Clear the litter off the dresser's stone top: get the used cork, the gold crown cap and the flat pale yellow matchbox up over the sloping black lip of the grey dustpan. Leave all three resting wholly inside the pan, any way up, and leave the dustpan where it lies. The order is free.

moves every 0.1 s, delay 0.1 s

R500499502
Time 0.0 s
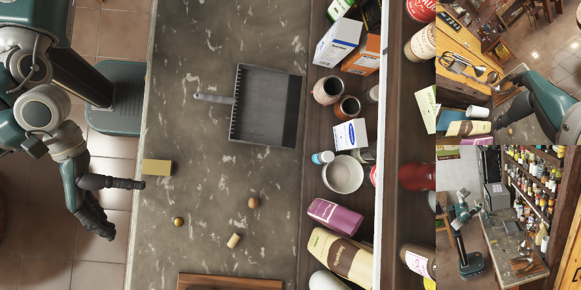C585 R458648233583536456446528421096t515488623i521606624m504606625r487607622l472604602e361639240

R500498502
R500494501e499497499
R500488501e499490499
R500482502e499484499
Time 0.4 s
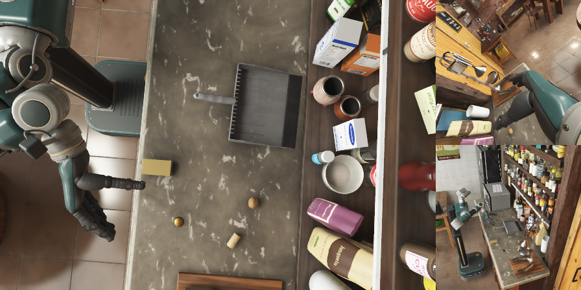C585 R458646233583536457446528421096t515488623i521606624m504606625r487607622l472604602e361638240

R500477502e499481499
R500473502e499479500
R500474502e499480500
R500479502e499483499
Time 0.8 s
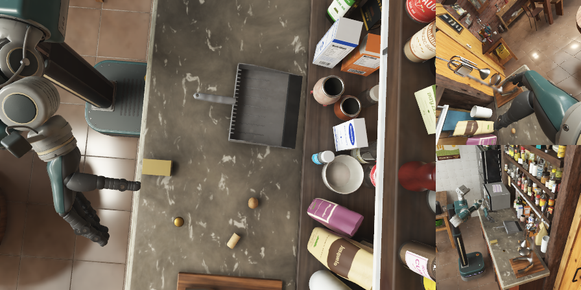C585 R458636233583536457446528421096t515488623i521606624m504606625r487607622l472604602e361629240

R500481501e498484499
R500481501e498484499
R499481502e499484499
R499480502e499483499
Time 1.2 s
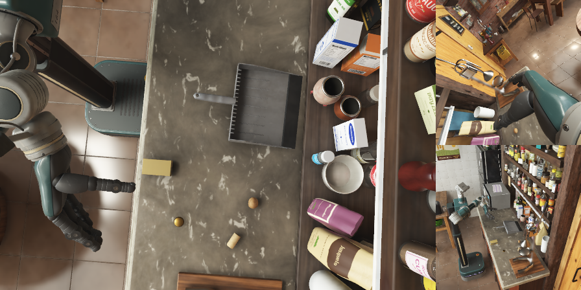C585 R458628233583536457446528421096t515488623i521606624m504606625r487607622l472604602e361621241

R500479502e499482499
R500479502e499482499
R500480502e499482499
R500480502e499482498
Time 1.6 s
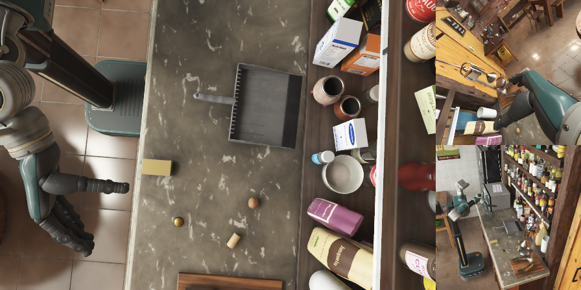C585 R457619233583536457446528421096t515488623i521606624m504606625r487607622l472604602e361612241

R500478502e499481499
R500478502e499482499
R500480502e499483499
R500481501e499484498
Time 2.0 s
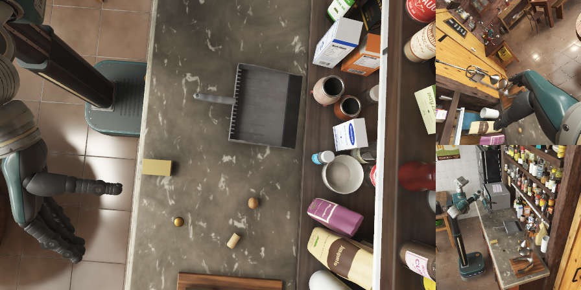C585 R457609233583536457446528421096t515488623i521606624m504606625r487607622l472604602e361603241

R500483501e499484498
R500487502e499487497
hold
hold
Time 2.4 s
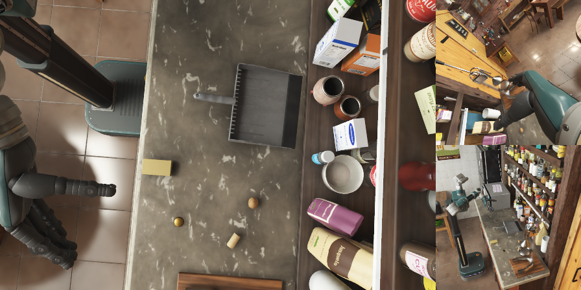C585 R457603233583536457446528421096t515488623i521606624m504606625r487607622l472604602e361595240

hold
hold
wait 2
R502501503501499499500
R507505504504498498500e502504497
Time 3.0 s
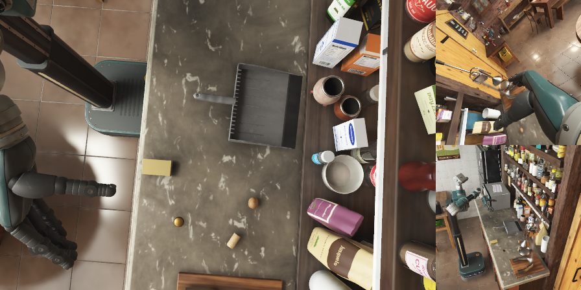C585 R458603233583536457446528421096t515488623i521606624m504606625r487607622l472604602e361594240

R513510507508497496500e504503496
R519516510512496493500e506505495
R524521514516495491500e510510492
R528526518520495490500e513511490
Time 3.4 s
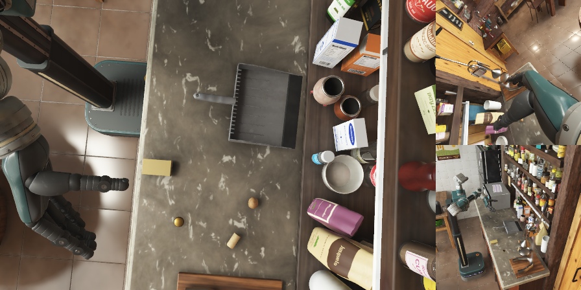C585 R463608236587535464452541423096t515488623i521606624m504606625r487607622l472604602e364595239

R531530522526495489500e513512490
R532533527531496488500e515515489
R532536533536498488500e517518488
R531537538541500489500e518521488
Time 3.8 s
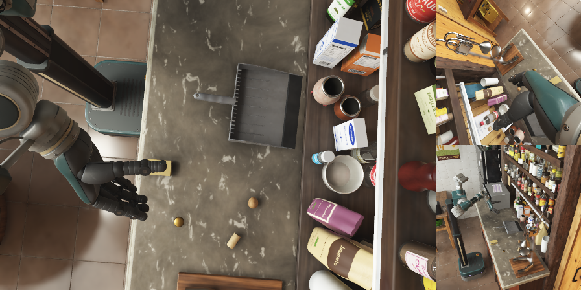C585 R477621245594529482466574442096t515488623i521606624m504606625r487607622l472604602e370600234

R530536542546503490500e519523488
R528534544551506492500e518526488
R525532546556509494500e517529489
R522528546559512498500e516531490
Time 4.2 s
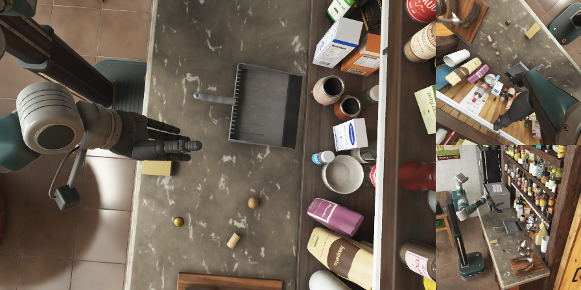C585 R490637262598521495480598504096t515488623i521606624m504606625r487607622l472604602e379609229

R520523544561514501500e516533492
R519518541563516505500e514534493
R518514536565518508500e513534495
R518511527565519510500
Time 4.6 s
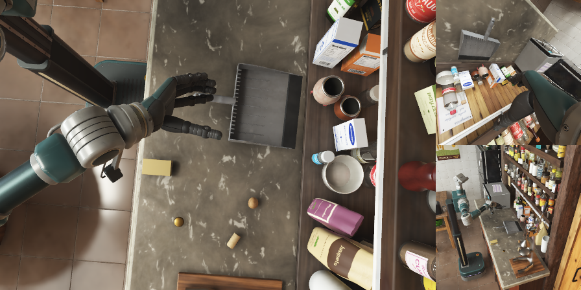C585 R501649281596528494493544589096t515488623i521606624m504606625r487607622l472604602e387626225

R517509519565519512500
R517508511564519513500e506537500
R517510502562519514500
R516512494560519513500e502539503
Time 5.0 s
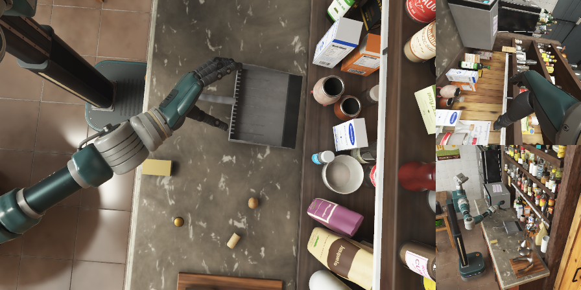C585 R507653287589545502518462591096t515488623i521606624m504606625r487607622l472604602e390636224

R514515487556519512500e500538505
R510519482553519510500e497535506
R507522478549519509500e496531507
R504524476543518507500e495527507
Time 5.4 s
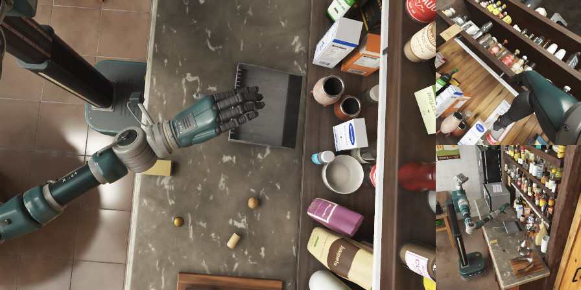C585 R513661281584551521547414522096t515488623i521606624m504606625r487607622l472604602e390651226

R501525476538517506500e494524507
R498525477533516505500e493519506
R496524480528514504500e494516506
R495522483522512502500e495513505
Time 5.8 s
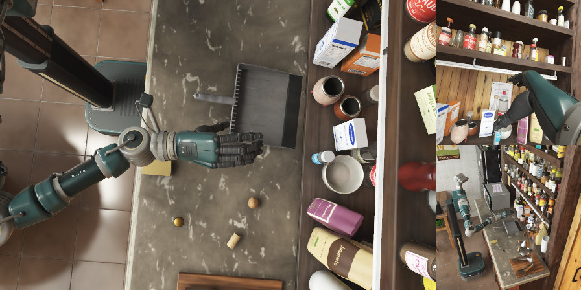C585 R514672270586543528551425458096t515488623i521606624m504606625r487607622l472604602e388662229

R495518487517510502500e496509504
R496512491511507502500e497506503
R497506496506504501500e498503501
R498502500502502500500e499500500
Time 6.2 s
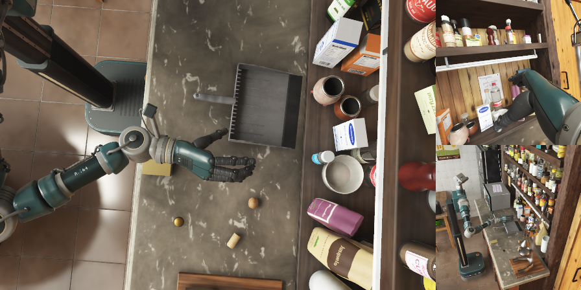C585 R512680263589538526545443431096t515488623i521606624m504606625r487607622l472604602e386667231

hold
hold
hold
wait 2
R499498502
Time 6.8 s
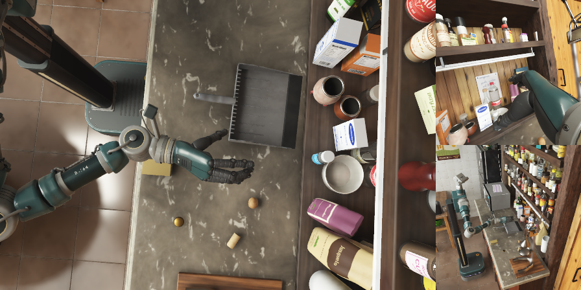C585 R512680263589538526544443430096t515488623i521606624m504606625r487607622l472604602e386667231

R499497503
hold
hold
hold
R483510500503505504500t500504501i500497501m500496500r500496500l500497502
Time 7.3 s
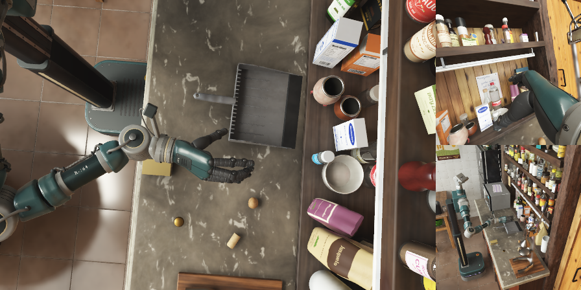C585 R512680263589538526544443430096t515488623i521606624m504606625r487607622l472604602e386667231

R468520498506510508500t500509501i500491501m500491500r500491500l500493504
R461525497507512511500t500511501i500489501m500488500r500488500l500491504e487479493
R460526497507513512500t500512500i500488500m500488500r500488500l501491504e490479493
R461527497507513512500t500506501i500499500m500499500r500495500l500496502e491484496
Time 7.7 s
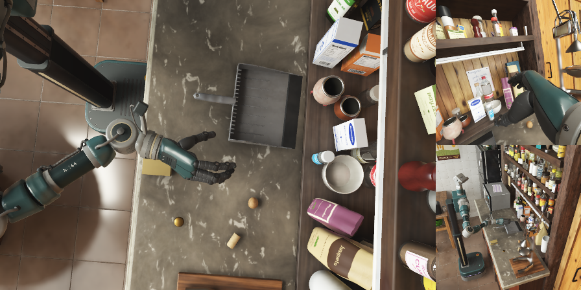C585 R501687262588545518540453422085t515497624i521596626m504598625r488598622l472597606e382662230

R462527496507513511500t500519500i500491501m500496500r500496500l500497501e486493500
R461527496507513511500t500501500i500501500m500499500l500498501e475508507
R461527496507513512500t500512499i500493500m500495500e471515511
R461526496507513512500t500493499i500501499m500498500e476508508
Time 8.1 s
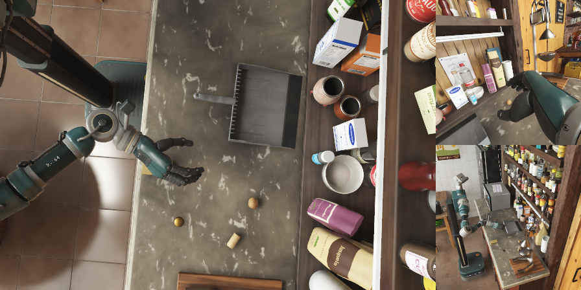C585 R484700260581557508531469410064t515511625i521589626m504591625r488590622l472592608e375660230

R462526496507513512500e480503507
R463527496507513512500e473510512
R463527496507513512500e472511514
R462527496507513511500e477505511
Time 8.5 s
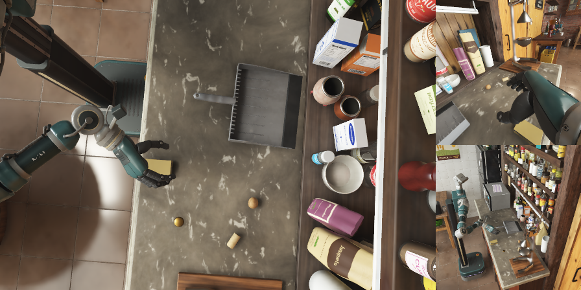C585 R465714257569572500515485402069t515505624i521589625m504590625r488590622l472592608e361666237

R462527496507513511500e482500508
R463530498507512512500e484503509
R467531501506511511500e486506509
R479531502504508507500e492511510
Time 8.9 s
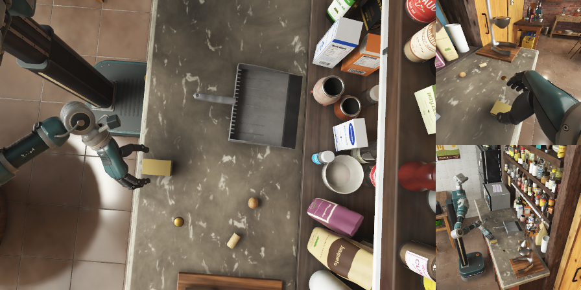C585 R450725255557582497499496400070t515505624i521590625m504590625r488590622l472592608e355667240

R491528503502504503500e497512508
R498517502e499507504
R500506501e500501501
Re500498499
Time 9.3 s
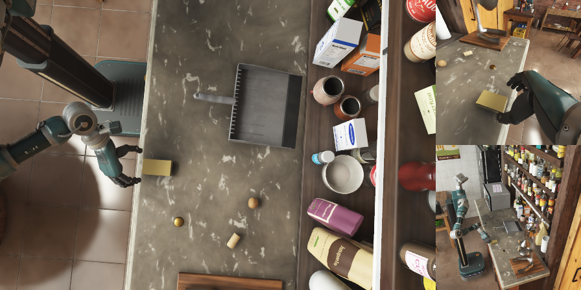C585 R444736255552585496492500400070t515505624i521590625m504590625r488590622l472592608e353672244

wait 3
R501500501
hold
R501500501
R501500501
hold
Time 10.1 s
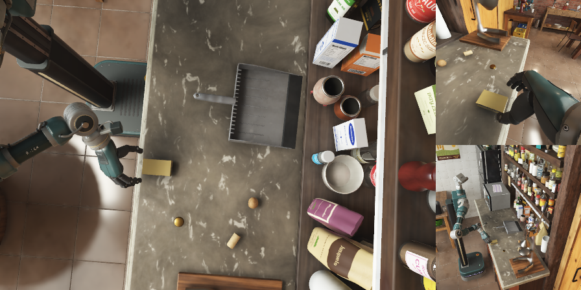C585 R444737255552585496492500400070t515505624i521590625m504590625r488590622l472592608e353672244

hold
R513504500500499501500
R526508499500498501500
R529514499
R524518499500499500500e516518505
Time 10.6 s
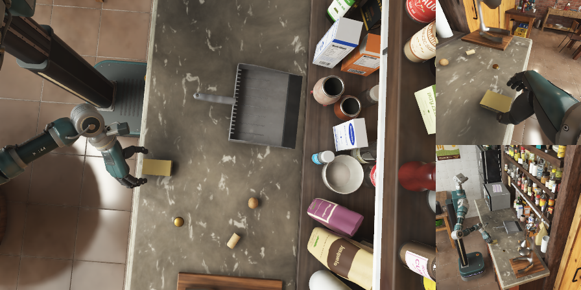C585 R449738255551586497493500400070t515505624i521590625m504590625r488590622l472592608e357676244

R515519500500499500500e511513504
R507517501e505509505
R502511501e502505503
hold
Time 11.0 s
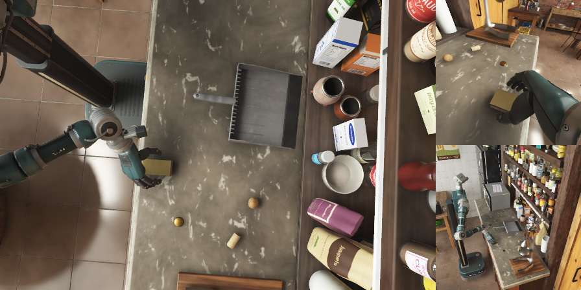C585 R457746254551586497494500400070t515505624i521590625m504590625r488590622l472592608e362684247

hold
hold
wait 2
R499502501
R499504501
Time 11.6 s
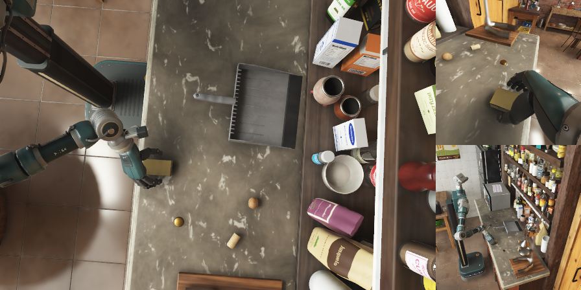C585 R457747254551586497494500400070t515505624i521590625m504590625r488590622l472592608e362684247

R500505502
R500505502
R500506501
R500506501
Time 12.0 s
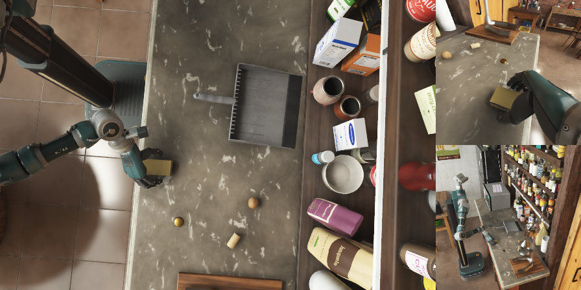C585 R457750254551586497495500400070t515505624i521590625m504590625r488590622l472592608e362686249

R500505501
R500500501
hold
hold
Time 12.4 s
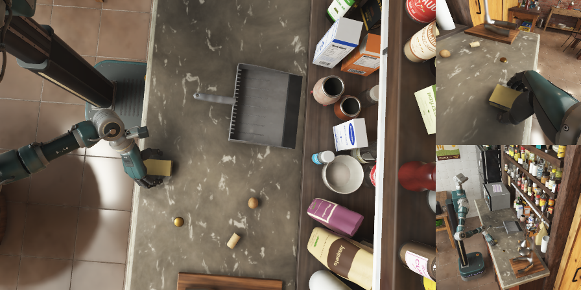C585 R457751254551586497494500400070t515505624i521590625m504590625r488590621l472592608e362686249

hold
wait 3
R500498501
Rr499501500
R500498501
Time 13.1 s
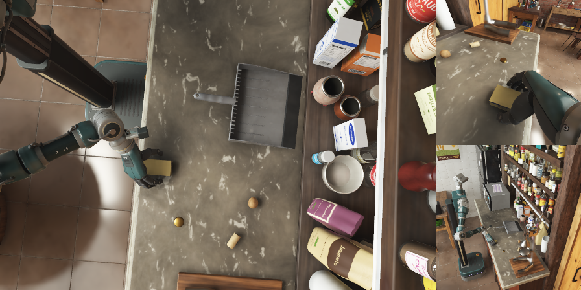C585 R457751254551586497494500400070t515505624i521590625m504590625r488590622l472592608e362686249

hold
Rr501500500
hold
Rt500504500i500497500m500497500r500497500l500497501
Rt500506500i500495500m500495500r500495500l500495501
Rt500506500i500495500m500495500r500495500l500495501
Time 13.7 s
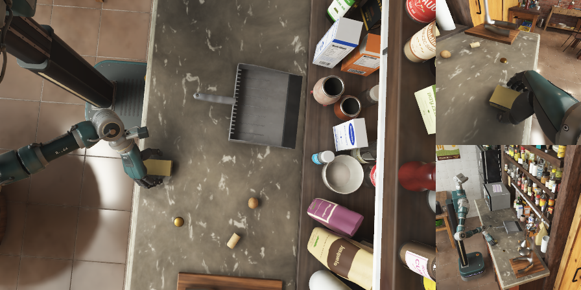C585 R457750254551586497494500400064t515508624i521587625m504587625r487588622l472588609e362686249

Rt500505500i500495500m500495500r500495500l500496500
Rt500505500i500495500m500495500r500495500l500496500
Rt500504500i500495500m500495500r500495500
Rt500504500i500495500m500495500r500495500l500497500
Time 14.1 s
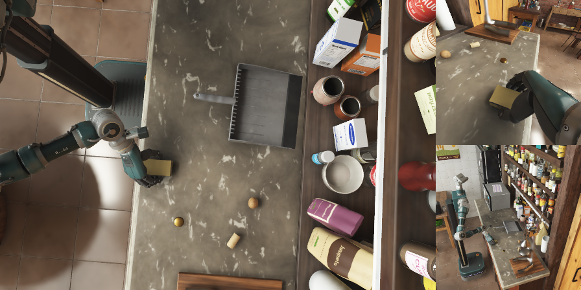C585 R457750254551586497494500400053t515513624i521581625m504581625r488582622l472583610e362686249

Rt500504500i500495500m500495500r500495500l500497500
Ri500495500m500495500r500495500l500497500
Rt500502500i500499500m500499500r500495500l500495500
Rt500508499i500498499l500495500
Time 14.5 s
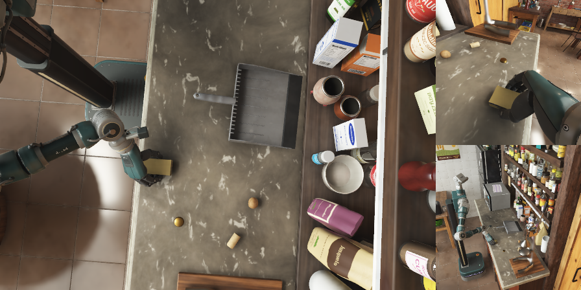C585 R457750254551586497494500400047t515514624i521577625m504577626r488576622l472579610e362686249

Rt500514498i500495499m500498499r500499500
R501497501t500515498i500494499r500499500
R507483501t500515498i500492499m500495499r500498499l500498500
R516467501
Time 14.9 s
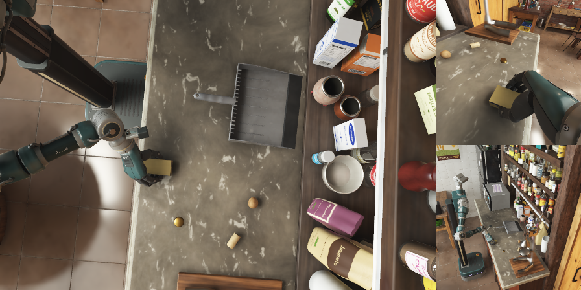C585 R457749254551586497494500400045t516517624i521577625m504577625r487576622l472575610e362686249

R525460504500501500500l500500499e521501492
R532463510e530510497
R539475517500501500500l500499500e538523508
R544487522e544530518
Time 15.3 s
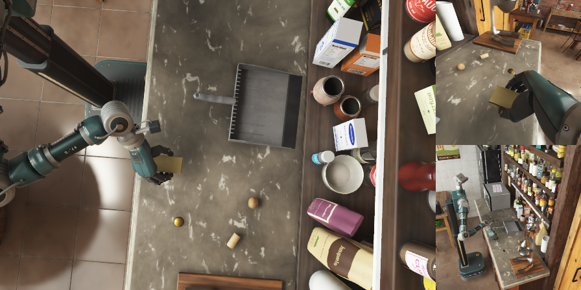C585 R469733256551586497493500400045t516517624i521577625m504576625r487576621l472575609e370687247

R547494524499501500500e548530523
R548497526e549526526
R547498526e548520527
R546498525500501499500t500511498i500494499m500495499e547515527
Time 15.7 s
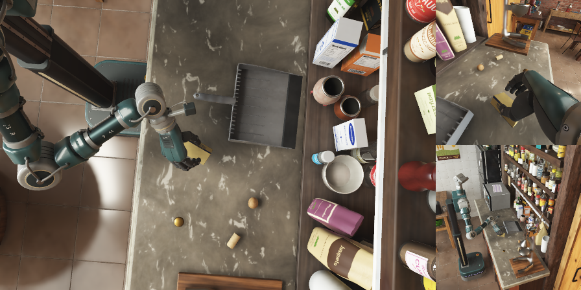C585 R490731266551586496492500400030t516526623i521571624m504573625r487574621l472574609e391700256

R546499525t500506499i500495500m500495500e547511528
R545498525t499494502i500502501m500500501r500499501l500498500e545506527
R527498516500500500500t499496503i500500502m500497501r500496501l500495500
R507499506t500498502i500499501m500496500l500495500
